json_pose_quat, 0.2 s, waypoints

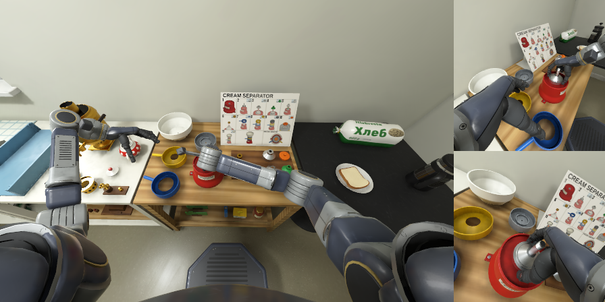R 506 96 119, 4 20 -98, 99 -15 1, 64, tips 16 6 124, 24 86 125, 6 85 125, -10 41 60, -21 41 55. L 489 331 229, -32 -48 -82, -83 55 0, 96, tips 15 12 123, 21 -106 124, 4 -106 125, -13 -107 122, -28 -104 102. Base. Head 0 52. Camera 110 2 711, 61 0 -79, 0 -100 0
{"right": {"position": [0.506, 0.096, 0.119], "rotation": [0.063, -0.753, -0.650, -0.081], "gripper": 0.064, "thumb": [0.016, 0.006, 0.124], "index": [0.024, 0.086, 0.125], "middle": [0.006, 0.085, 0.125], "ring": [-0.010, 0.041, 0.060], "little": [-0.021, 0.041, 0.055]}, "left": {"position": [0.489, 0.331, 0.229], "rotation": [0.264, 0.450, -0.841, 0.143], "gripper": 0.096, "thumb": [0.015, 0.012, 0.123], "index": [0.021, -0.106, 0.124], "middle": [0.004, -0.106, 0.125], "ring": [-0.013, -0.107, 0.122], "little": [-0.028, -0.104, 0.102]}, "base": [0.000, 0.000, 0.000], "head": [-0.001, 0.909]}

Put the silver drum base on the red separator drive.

{"right": {"position": [0.505, 0.096, 0.119], "rotation": [0.063, -0.753, -0.651, -0.081], "gripper": 0.066, "thumb": [0.017, 0.004, 0.124], "index": [0.024, 0.088, 0.125], "middle": [0.006, 0.086, 0.125], "ring": [-0.010, 0.041, 0.059], "little": [-0.021, 0.041, 0.054]}, "left": {"position": [0.488, 0.331, 0.229]}, "head": [0.002, 0.908]}
